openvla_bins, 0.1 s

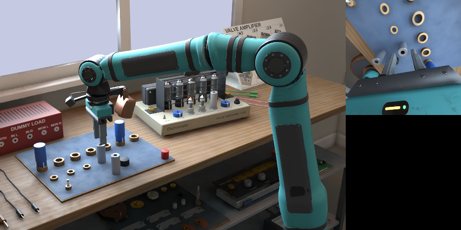R -231 72 1505, -1 92 39, -48 -35 80, 40. Camera 762, 1 -92 -40

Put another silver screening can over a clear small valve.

128 134 130 128 128 128 93
